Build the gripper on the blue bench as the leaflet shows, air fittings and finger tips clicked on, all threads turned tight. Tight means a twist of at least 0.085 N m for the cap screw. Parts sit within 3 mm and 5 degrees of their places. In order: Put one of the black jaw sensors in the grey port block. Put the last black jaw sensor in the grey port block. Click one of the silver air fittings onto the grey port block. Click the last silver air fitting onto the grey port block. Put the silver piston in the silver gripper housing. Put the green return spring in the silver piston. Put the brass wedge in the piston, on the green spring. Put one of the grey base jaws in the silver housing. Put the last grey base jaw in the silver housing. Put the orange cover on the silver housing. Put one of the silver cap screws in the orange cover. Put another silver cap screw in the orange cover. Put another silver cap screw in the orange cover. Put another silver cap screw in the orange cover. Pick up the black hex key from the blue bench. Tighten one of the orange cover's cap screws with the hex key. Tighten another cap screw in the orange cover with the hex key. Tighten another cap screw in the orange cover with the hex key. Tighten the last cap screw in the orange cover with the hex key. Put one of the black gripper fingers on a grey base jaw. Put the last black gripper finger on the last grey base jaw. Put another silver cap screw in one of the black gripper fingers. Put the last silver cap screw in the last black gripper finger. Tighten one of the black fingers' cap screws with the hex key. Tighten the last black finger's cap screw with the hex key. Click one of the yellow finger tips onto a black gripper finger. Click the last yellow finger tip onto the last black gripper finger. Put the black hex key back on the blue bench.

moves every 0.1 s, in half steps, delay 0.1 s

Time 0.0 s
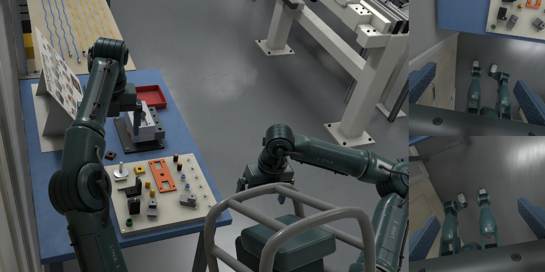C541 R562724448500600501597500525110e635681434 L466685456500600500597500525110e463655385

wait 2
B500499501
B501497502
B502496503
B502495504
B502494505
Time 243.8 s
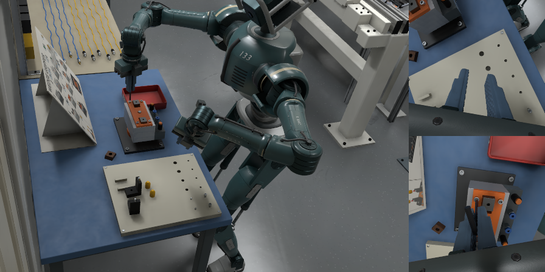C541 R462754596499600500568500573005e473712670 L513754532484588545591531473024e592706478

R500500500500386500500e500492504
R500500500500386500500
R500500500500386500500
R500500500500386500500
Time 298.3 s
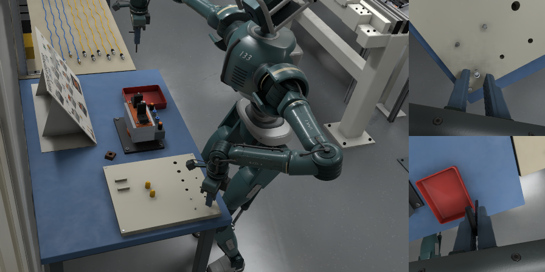C541 R460740660499600500478500598005e499707721 L540785499500600500543500590021e610712480

L500512500
L500510500
L500508500500500500480
hold
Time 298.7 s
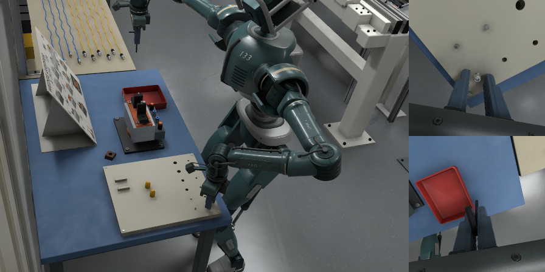C541 R460740660499600500478500598005e499707721 L540788499500600500542500591021e609712480

hold
hold
hold
hold
L500482500
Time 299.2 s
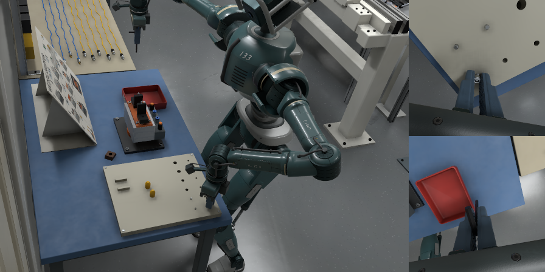C541 R460740660499600500478500598005e499707721 L540789499500600500542500591009e609712480

L499464503
L490446512500502500500
L477438525500506500500
L455440552500512500500
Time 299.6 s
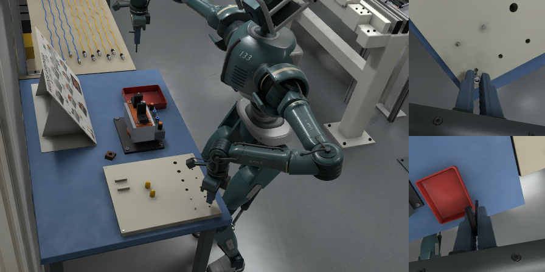C541 R460740660499600500478500598005e499707721 L539782500500600500543500590009e610711480

L432446578500516500500
L422452592499518498500
L421460595500520500500
L419462596501520502500
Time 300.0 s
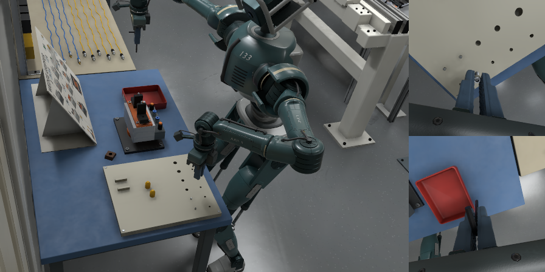C541 R460740660499600500478500598005e499707721 L526769515501600499553500585009e590703478

L419464596501518502500
L417466597503520501500
L417468597502520499500e384466555
L419468596500520500500e389468568
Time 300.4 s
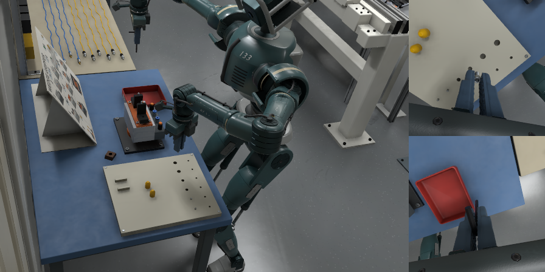C541 R460740660499600500478500598005e499707721 L508761537501600500565500576009e561695485

L417470597499520503500e399476575
L417474597501520502500e407486582
L418478594501520502500e416494586
L429492581501516502500e432502578
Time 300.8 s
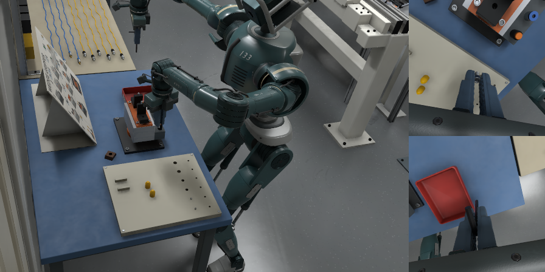C541 R460740660499600500478500598005e499707721 L490755558501600499576500565009e538690501

L444508565501512502500e448510565
L466522535501508502500e470514538
L486528512
L495518498
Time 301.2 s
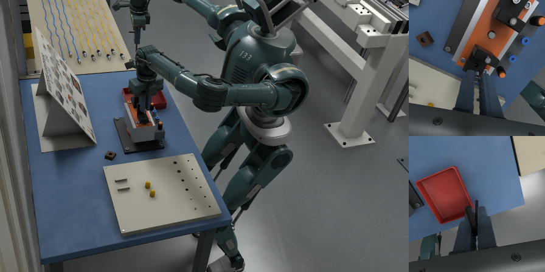C541 R460740660499600500478500598005e499707721 L478756573501600500582499557009e526691516

L501508497
hold
hold
L498502501
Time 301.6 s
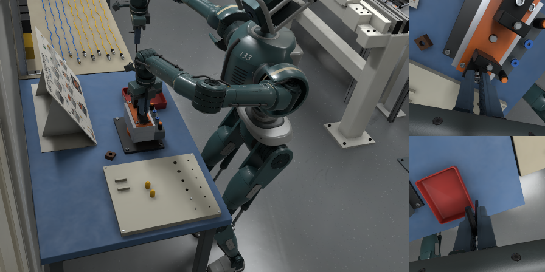C541 R460740660499600500478500598005e499707721 L478758573500600500582500557009e525693516

L498504501
L500506500
L500508500
L500508500
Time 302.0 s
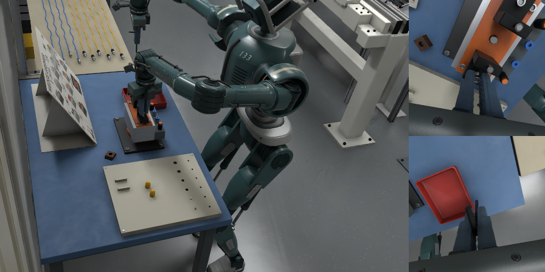C541 R460740660499600500478500598005e499707721 L477759573500600500582500557009e525693516

L500508500
hold
hold
hold
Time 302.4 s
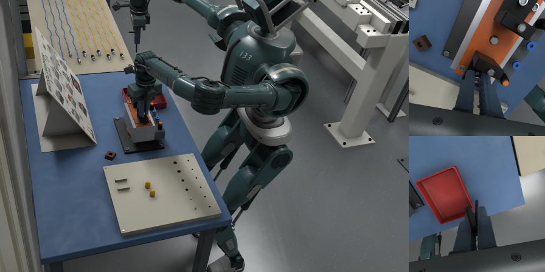C541 R460740660499600500478500598005e499707721 L477760573500600500582500557009e525694516

L500506500
L499512498
L501514497
L502510499
L500506500
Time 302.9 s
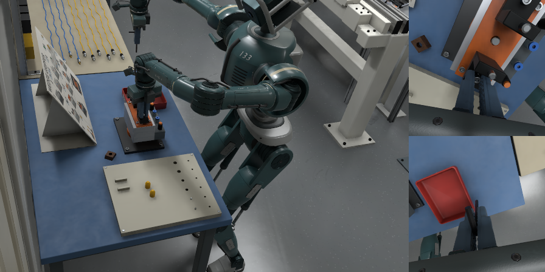C541 R460740660499600500478500598005e499707721 L477762573501600500582500557009e525695516

hold
hold
L500504500499500498510
L500504500499500498505
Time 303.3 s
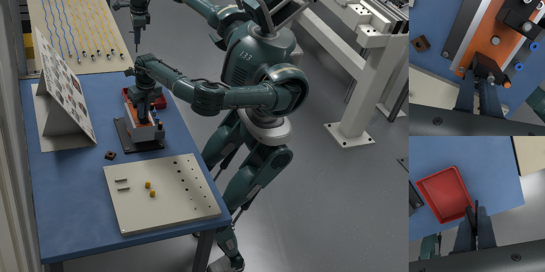C541 R460740660499600500478500598005e499707721 L478763573500600500582500557009e525695516

hold
hold
hold
hold
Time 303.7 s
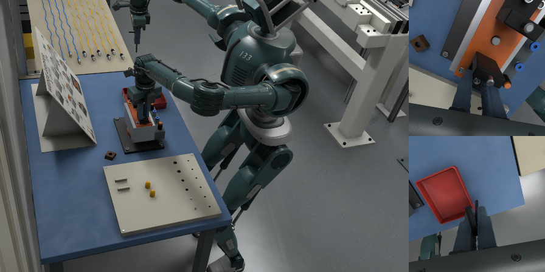C541 R460740660499600500478500598005e499707721 L478763573501600499582500557014e524695516

hold
R500482496500498500500 L498482501
R503466485500496500500 L500464500
R510462450500490500500e467482467 L502450499501502502500
R514470414500482500500e450478447 L507446492503506501500
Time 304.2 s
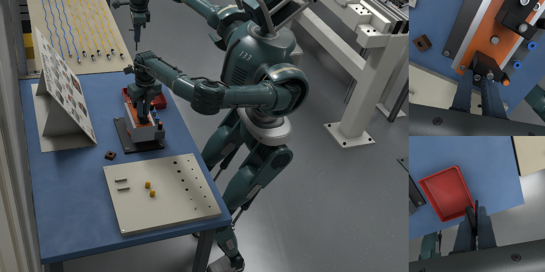C541 R460737659499600500477500597005e498706720 L477759573501600499582500557014e525694516

R519480389500476500500e444468430 L526454467511520503500
R523490378500472500500e444464418 L546466440518534509500
R526494372500472500500e450460411 L565478421523546513500
R523498371500472500500e455460399 L574488412523554515500
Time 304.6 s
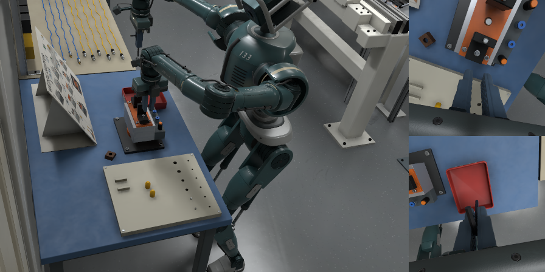C541 R464732636499600500461500592005e486700705 L483749566497600507590499545014e534691505

R523502374497472499500e461472394 L578496411523556519500
R523504374497472499500 L577500409523556522500
R523506371498472501500 L578502411522556525500
R523512371498474501500 L573506415521552527500
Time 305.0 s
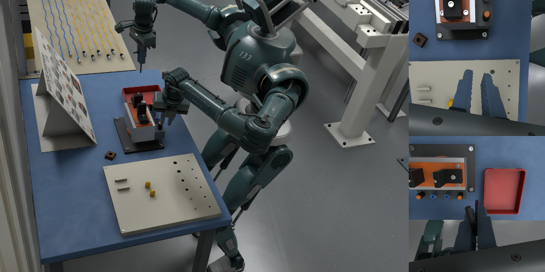C541 R470732608500600500442500581005e477693681 L499748546490596527599509505014e563700483

R522520376498474501500 L560516433517542525500
R521530383497474499500 L544524455512532519500
R516550409497480499500 L522526482505520511500
R508564437498486501500 L505526502502508504500
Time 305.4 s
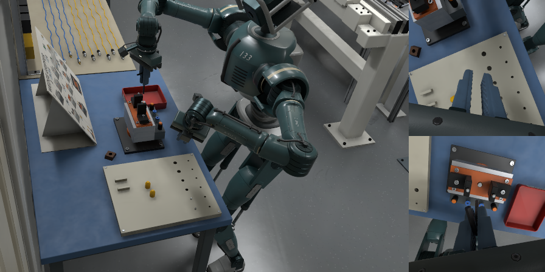C541 R475736580499600500427500568005e475694655 L513751532484588544593529476014e590708478

R501558470e501522475 L499516507500502500500
R498542492 Le498494501
R500522500 L500500500
hold
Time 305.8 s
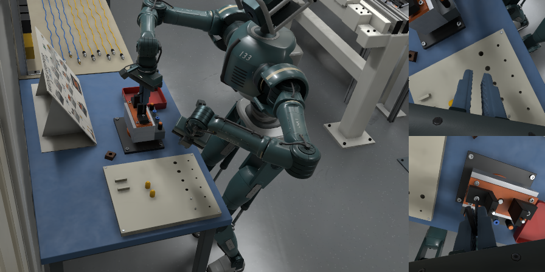C541 R476748572499600500423499563005e475699647 L514754532484588545591531473014e592709478

hold
hold
R498504501
R498510501
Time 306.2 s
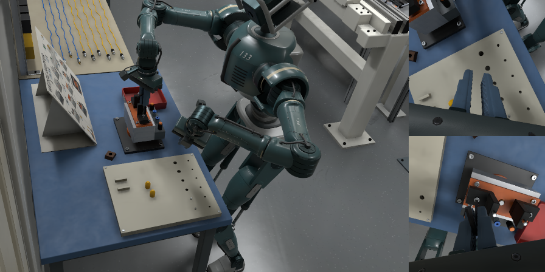C541 R476749572499600499423500563005e475699647 L514754532484588545591531473014e592709478

R500514500
R500514500500508500500
R500510500502548499500
R500504500502592499500
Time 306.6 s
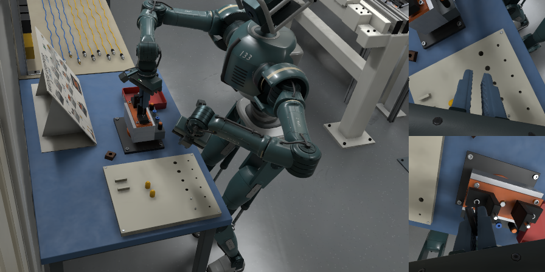C541 R476751572499600499427500569005e475701647 L514754532484588545591531473014e592709478

R500504500500612500500
R500506500500614500500
R500506500500616500500
R500506500502616499500
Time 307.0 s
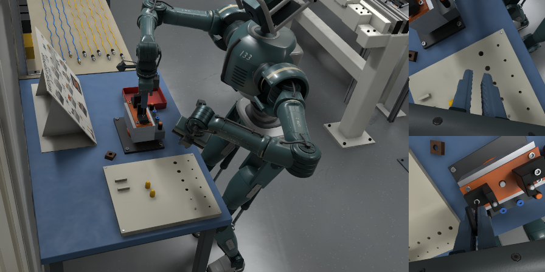C541 R476751572499600499502501600005e475699647 L514754532484588545591531473014e592709478

R500506500502616499500
R500506500500616500500
R500506500500614500500
R502506499500616500500e503486501
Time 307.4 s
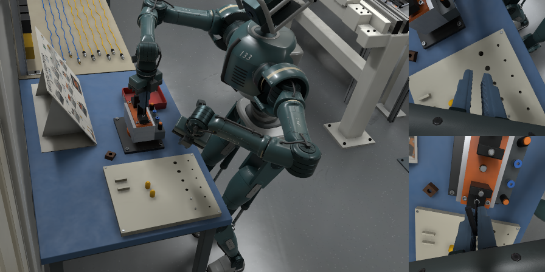C541 R476751572499600500578501563005e476698647 L514754532484588545591531473014e592709478

R502506499500618500500
R502506499500616500500
R502506499499614498500
R502506499499616498500
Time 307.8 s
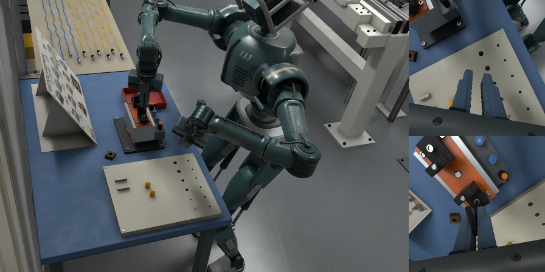C541 R476751572498600500598501481005e476695647 L514754532484588545591531473014e592709478

R502506499501616497500
R501506497502616499500
R502506499502616499500
R502506499500616500500e504484500
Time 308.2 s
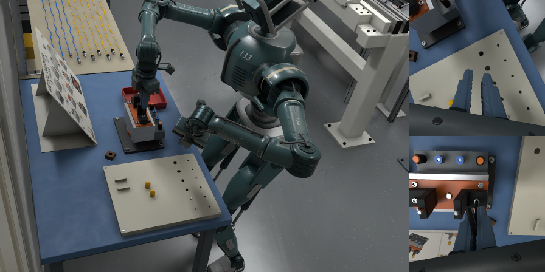C541 R476751572499600500548501412005e477693647 L514754532484588545591531473014e592709478

R502506499499616498500
R502506499499616498500
R502506499502616499500
R502506499502616499500
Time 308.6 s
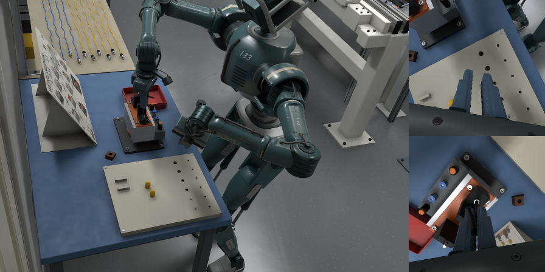C541 R476751572499600499463499407005e478689647 L514754532484588545591531473014e592709478

R502506499500614500500
R502506499500606500500
R502506499499568498500
hold
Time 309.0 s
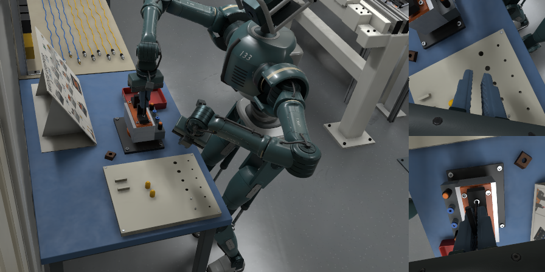C541 R476751572498600499408498462005e479685646 L514754532484588545591531473014e592709478

hold
hold
R499494498500482500500
R499486498500458500500
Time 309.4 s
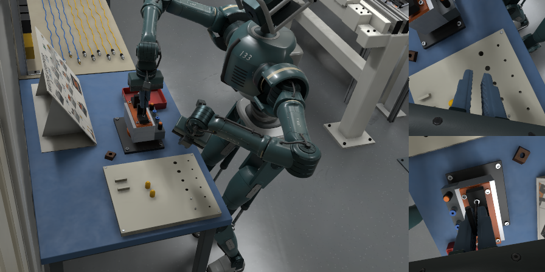C541 R476751572499600499407498464005e479685647 L514754532484588545591531473014e592709478

R500486500500426500500
R500494500500400500500e496508502
R500498500500390500500
R502500499500386500500
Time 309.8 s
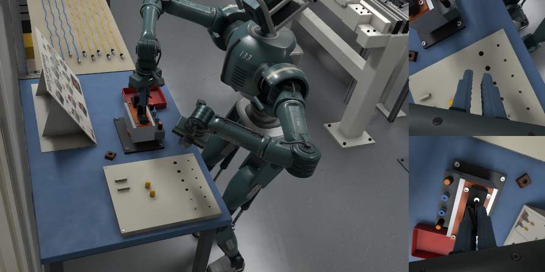C541 R476749572499600499445499417005e479686647 L514754532484588545591531473014e592709478

R502500499498386501500
R500500500500386500500
R500500500500386500500
R500500500500384500500
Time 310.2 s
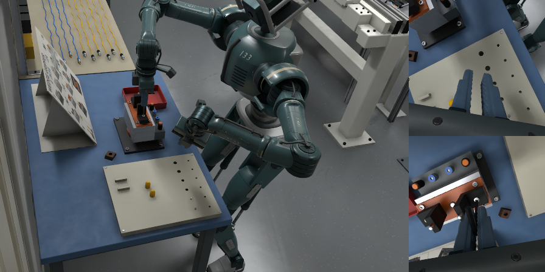C541 R476749572499600500528500404005e477690647 L514754532484588545591531473014e592709478

R500500500498386501500
R501500502498386501500
R501500502500388500500e498508501
R500500500500388500500
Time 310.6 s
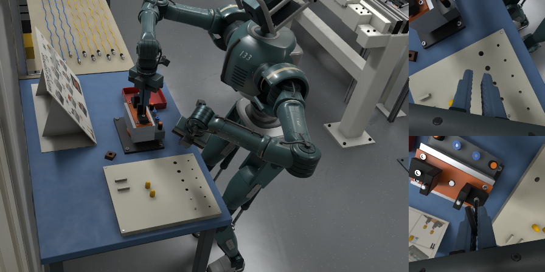C541 R476749572499600499591501460005e476694647 L514754532484588545591531473014e592709478

R500500500500386500500
R500500500500386500500
R498500501500384500500
R500502500500386500500
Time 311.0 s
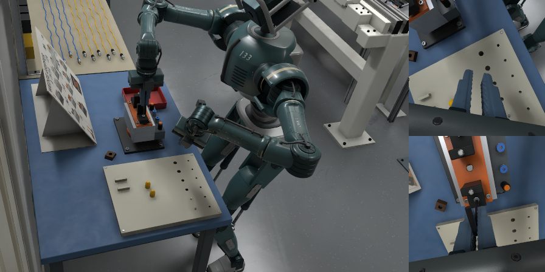C541 R476749572499600500590501544005e476696647 L514754532484588545591531473014e592709478

R500500500500386500500
R500500500500386500500e500502500
R500500500500386500500
R500500500498386501500
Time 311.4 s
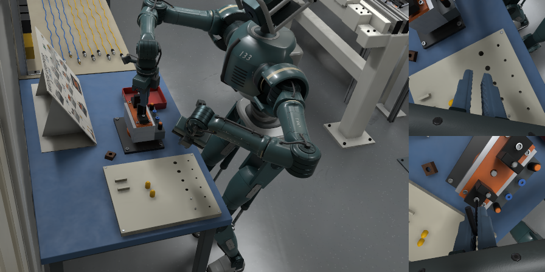C541 R476749572499600500525500597005e476698647 L514754532484588545591531473014e592709478

R500500500500386500500
R498500501500386500500
R500500500500384500500
R500500500500394500500
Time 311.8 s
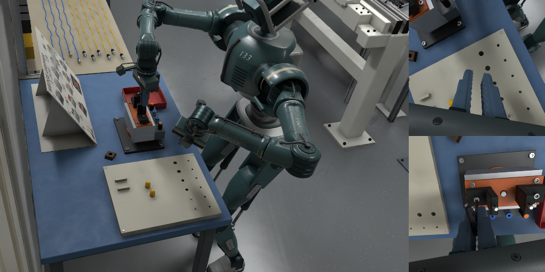C541 R476749572499600499442500581005e475700647 L514754532484588545591531473014e592709478

R500500500500434500500
R500500500500476500500
hold
hold
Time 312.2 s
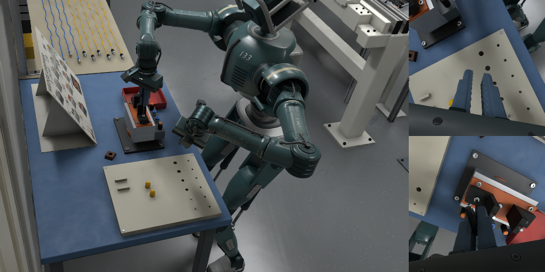C541 R476749572499600499414500552005e475701647 L514754532484588545591531473014e592709478

R500504500
R499510498
R497514499
R498512501500506500500
R498510501500546500500
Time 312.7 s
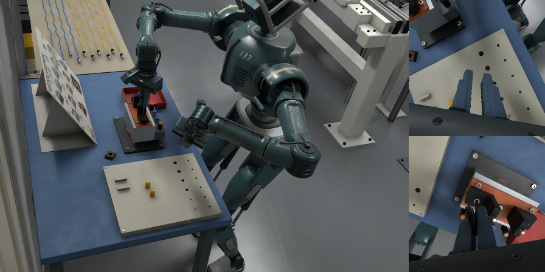C541 R476751572499600500414500552005e475702647 L514754532484588545591531473014e592709478

R500510500500588500500
R500504500500606500500e501488502
R500504500500608500500
R500504500502610499500
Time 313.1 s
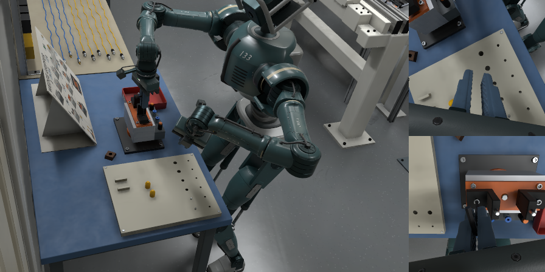C541 R476751572499600499454500589005e475701647 L514754532484588545591531473014e592709478

R500504500502610499500
R500504500500608500500
R500504500500608500500
R500504500500610500500
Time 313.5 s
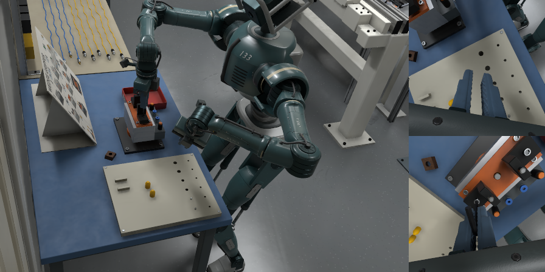C541 R476751572499600500533501594005e475700647 L514754532484588545591531473014e592709478

R500504500500610500500
R500504500500610500500
R500504500500610500500
R500504500500610500500
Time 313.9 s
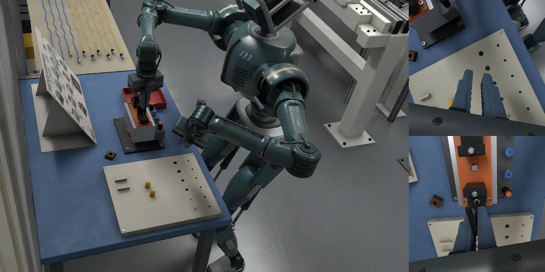C541 R476751572499600499592501539005e476698647 L514754532484588545591531473014e592709478

R499504498502608499500
R499504498502610499500
R500504500500610500500e503484501
R500504500498608501500
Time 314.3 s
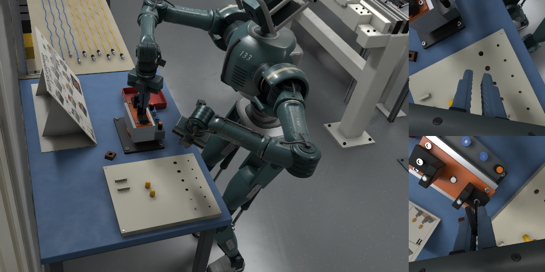C541 R476751572499600500591501458005e476696647 L514754532484588545591531473014e592709478

R500504500500608500500
R499504498500610500500
R499504498500610500500
R499504498500610500500
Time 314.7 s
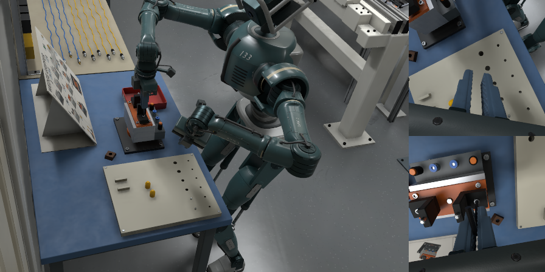C541 R476751572499600500530500405005e477693647 L514754532484588545591531473014e592709478

R499504498500610500500
R500504500500610500500
R500504500500608500500
R500504500500608500500
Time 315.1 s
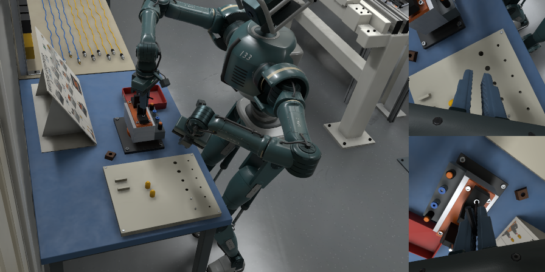C541 R476751572499600500450499414005e477690647 L514754532484588545591531473014e592709478

R500504500500602500500
R499504498500564500500
R499504498500522500500
hold
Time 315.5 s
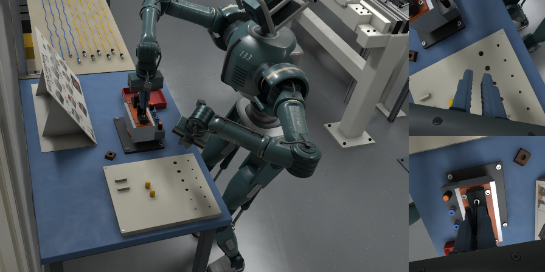C541 R476751572499600499407499464005e478688647 L514754532484588545591531473014e592709478

hold
R500494500500480500500
R500484500500456500500
R500486500500426500500
